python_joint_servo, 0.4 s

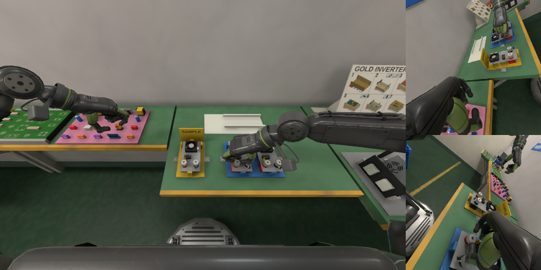R joints 104 60 -116 128 99 -39 -21, 341 -124 48, 0 0 -100, 15 99 0, 12, tips 16 27 107, 17 67 108, 6 43 69, -10 40 60, -22 41 55. L joints 81 79 -69 110 108 -68 -26, 421 303 149, 0 0 -100, -57 82 0, 15, tips 17 -26 106, 17 -68 108, 6 -44 74, -10 -40 66, -21 -39 60. Torso joints 335. Base. Head 0 50. Camera 98 1 496, 64 0 -77, 0 -100 0
right.servo_j([1.811, 1.039, -2.027, 2.241, 1.729, -0.682, -0.361])
right.gripper.move(0.012)
right.move_thumb(0.016, 0.027, 0.107)
right.move_index(0.017, 0.067, 0.108)
right.move_middle(0.006, 0.043, 0.069)
right.move_ring(-0.010, 0.040, 0.060)
right.move_little(-0.022, 0.041, 0.055)
left.servo_j([1.411, 1.385, -1.205, 1.927, 1.887, -1.188, -0.446])
left.gripper.move(0.015)
left.move_thumb(0.017, -0.026, 0.106)
left.move_index(0.017, -0.068, 0.108)
left.move_middle(0.006, -0.044, 0.074)
left.move_ring(-0.010, -0.040, 0.066)
left.move_little(-0.021, -0.039, 0.060)
torso.move(0.335)
base.move(0.000, 0.000, 0.000)
head.move(-0.002, 0.872)

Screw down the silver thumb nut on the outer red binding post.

right.servo_j([1.582, 0.864, -1.736, 1.957, 2.135, -1.167, -1.270])
right.gripper.move(0.013)
right.move_thumb(0.017, 0.028, 0.106)
right.move_index(0.017, 0.066, 0.108)
right.move_middle(0.006, 0.043, 0.074)
right.move_ring(-0.010, 0.040, 0.064)
right.move_little(-0.021, 0.039, 0.058)
left.servo_j([1.412, 1.385, -1.204, 1.926, 1.888, -1.190, -0.446])
left.move_little(-0.021, -0.039, 0.059)
